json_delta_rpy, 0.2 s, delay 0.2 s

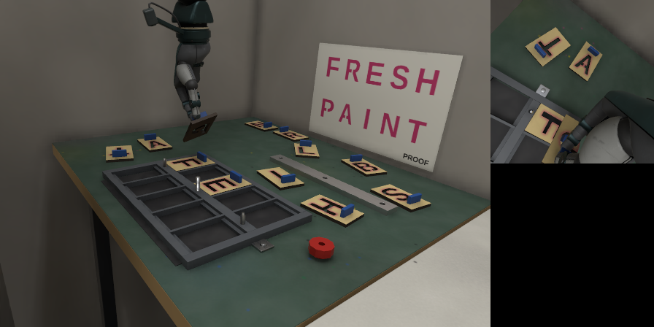R 346 -232 117, -47 -35 -81, 71 40 -58, 0, tips 15 36 124, 16 53 125, 6 45 63. Base. Camera -320 -415 285, 93 11 -36, 14 -99 5

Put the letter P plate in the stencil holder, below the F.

{"arm": {"position": {"x": -10.1, "y": 6.9, "z": 0.0}, "rotation": {"roll": 5.2, "pitch": 3.2, "yaw": 15.4}}}
